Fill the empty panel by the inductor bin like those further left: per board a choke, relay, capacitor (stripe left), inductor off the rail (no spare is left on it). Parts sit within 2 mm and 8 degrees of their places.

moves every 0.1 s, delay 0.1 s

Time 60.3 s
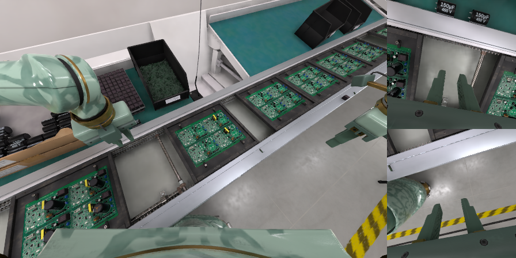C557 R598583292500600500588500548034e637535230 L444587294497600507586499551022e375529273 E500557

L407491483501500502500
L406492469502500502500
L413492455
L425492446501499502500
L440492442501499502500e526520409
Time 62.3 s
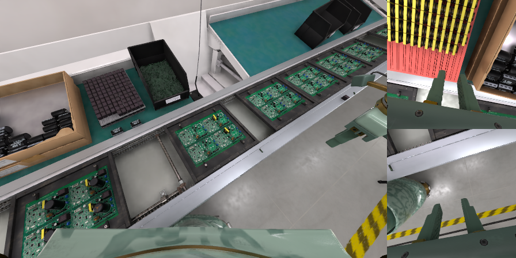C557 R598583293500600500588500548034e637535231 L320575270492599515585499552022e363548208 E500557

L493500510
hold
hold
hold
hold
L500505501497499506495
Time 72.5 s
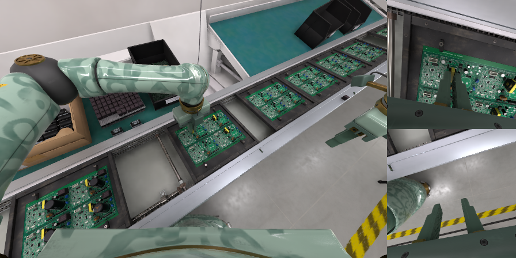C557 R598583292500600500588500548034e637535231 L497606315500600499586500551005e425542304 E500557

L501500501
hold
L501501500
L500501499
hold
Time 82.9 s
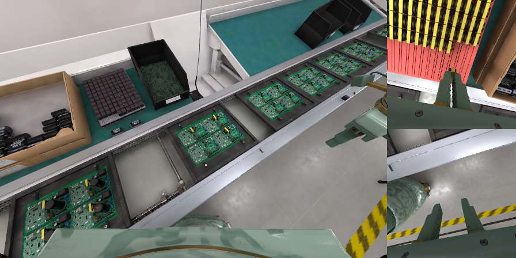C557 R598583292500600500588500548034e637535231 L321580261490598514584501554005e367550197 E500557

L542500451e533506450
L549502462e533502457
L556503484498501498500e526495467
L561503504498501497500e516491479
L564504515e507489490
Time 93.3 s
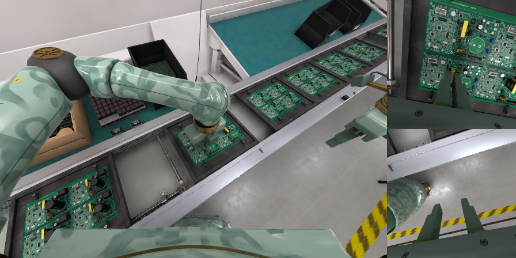C557 R598583292500600500588500548034e636535230 L507606299501600500586500551005e435539305 E500557

hold
L501500501
L501499500
L500499499
L500500499
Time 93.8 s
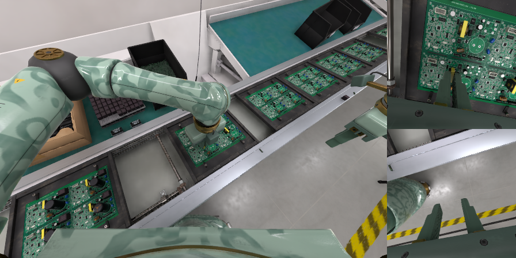C557 R598583292500600500588500548034e637535230 L507606299501600499586500551005e435539305 E500557

L499502499
hold
hold
hold
L500499500500500500510
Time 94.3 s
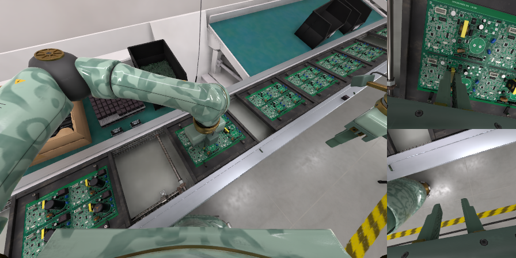C557 R598583292500600500588500548034e637535230 L507607299501600499586500551005e435540305 E500557

L500499500500500500507
hold
hold
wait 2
L500492499
L497484499500501500518
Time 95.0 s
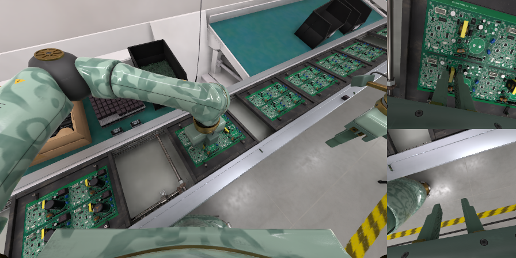C557 R598583292500600500588500548034e637535230 L507606299501600499586500551012e435540305 E500557

L483478498500508500500e482488499
L466475497500516500500e465489496
L451476496500522500500e451491492
L442480495500526501500e443495487
L439482495500529501500e440498481
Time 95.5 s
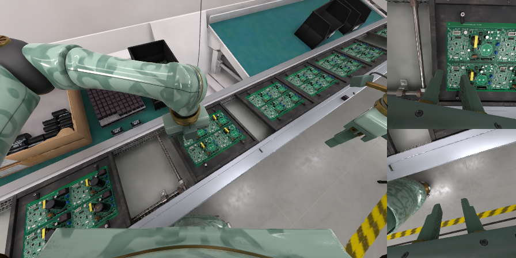C557 R598583292500600500588500548034e637535231 L491594298501600500596499527030e421534303 E500557

L438482496500529501500e439498474
L438482495499529501500e441499467
L438482495499529501500e443500461
L442483495500527501500e451500459
L448485496500524501500
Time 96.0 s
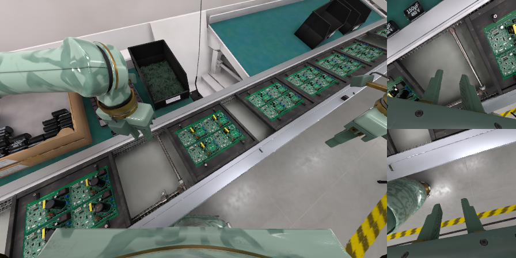C557 R598583292500600500588500548034e637535231 L458585296501600500596499474030e388533287 E500557

L462489497500517501500
L477493498500511501500
L489497499
hold
hold
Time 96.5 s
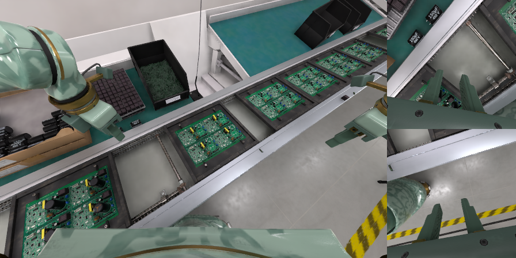C557 R598583292500600500588500548034e637535230 L443580295501600501588500452030e374533273 E500557

hold
B500500503
B499499513
B498497527
B496496541
B495496553
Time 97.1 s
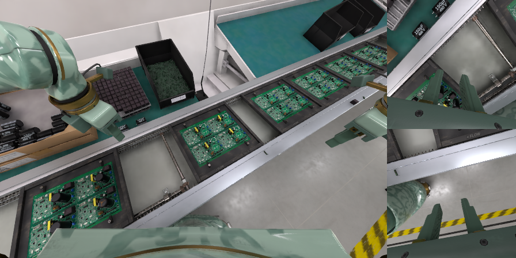C557 R598583292500600500588500548034e637535228 L443581295500600500588500452030e375533275 E500557

B495495562
B495494569
B494493571
B494493573
B494494570
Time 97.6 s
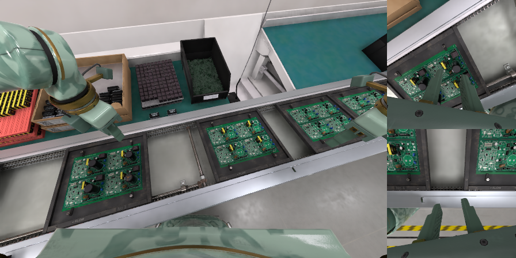C557 R598583292500600500588500548034e637535231 L443580295500600501588500452030e374533273 E500557

B495495564
B496495555
B496496545
B497497533
B499499518
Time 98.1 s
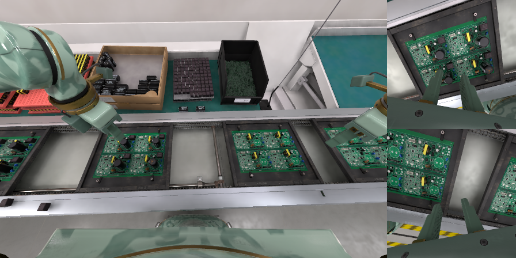C557 R598583292500600500588500548034e637535229 L443581295500600501588500452030e375533274 E500557

hold
hold
hold
hold
hold
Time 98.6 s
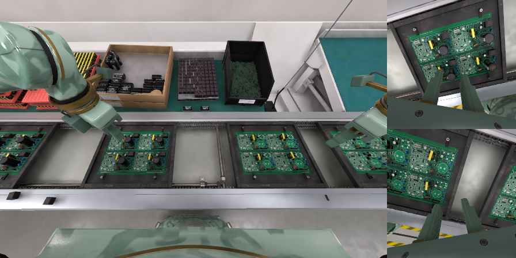C557 R598583292500600500588500548034e637535231 L443581295500600500588500452030e374533273 E500557

L493500496500500500504
L483500492
L467501490
L452502489
L441503486
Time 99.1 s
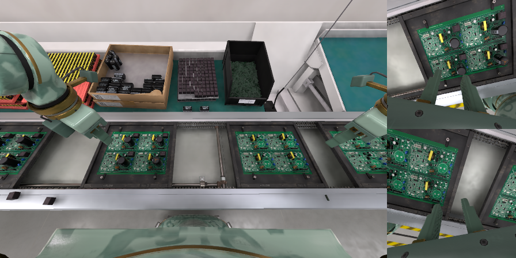C557 R598583292500600500588500548034e637535230 L430581291500600501588500452034e365534257 E500557

L436502481
L434502473
L438503467
L444503462
L447503459e514502423
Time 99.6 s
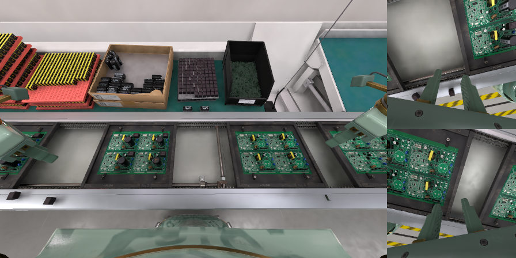C557 R598583292500600500588500548034e637535231 L399583279500600501588500452034e359533221 E500557

L446503463e518507435
L443505469e519509450
L449514475499500500500e516512465
L460523481e512515477
L477524490e506513489
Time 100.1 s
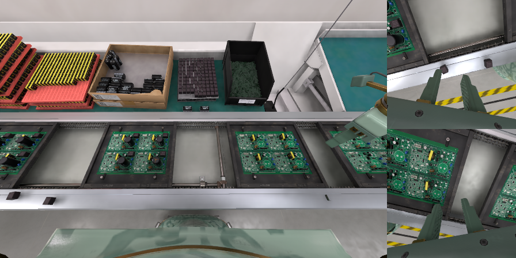C557 R598583292500600500588500548034e637535230 L369588261501600500588499452034e370538188 E500557

L492520497
L499512500
hold
hold
hold
hold
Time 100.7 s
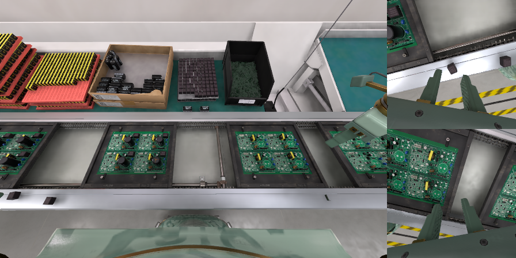C557 R598583292500600500588500548034e637535231 L367594260500600500588500452034e370541187 E500557

L500502500500493500493
L500505499500484500500
L500508499500474500500e500498500
L500511499500466500500e500498500
L500513499500463500500e500497499
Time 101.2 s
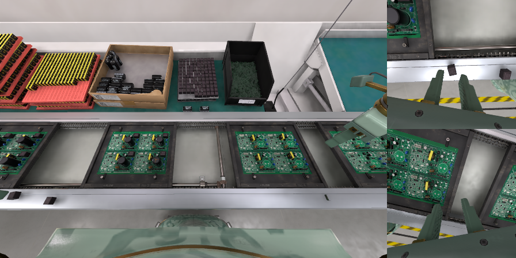C557 R598583293500600500588500548034e637535231 L367597260500600500598500480027e370540187 E500557

L500514498500466500500e500496500
L500513499500479500500
L500512499500492500500
L500507500
L500502500501500500482
